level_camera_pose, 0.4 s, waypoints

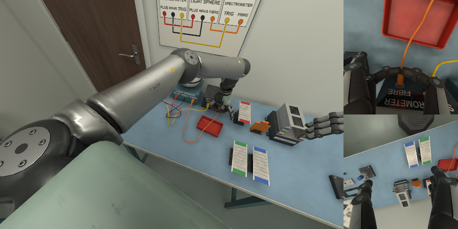R 458 307 151, 0 100 0, -84 0 55, 126, tips 0 -75 145, 23 74 147, 0 74 147, -23 74 147. L 278 584 487, 4 100 -6, -92 6 38, 0, tips 0 10 129, 23 -80 145, 0 -6 131, -23 -84 143. Base. Head 33 51. Camera 1477, 0 78 63, 100 0 0
R615577288500600500416500555126t500500500i500500500m500500500r500500500 L570646372504600494408506538000t500500500i500500500m500500500r500500500 B500500500 E500500

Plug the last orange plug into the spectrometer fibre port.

L570645373505600495408506538000t500493496i500499500m500512492r500495497
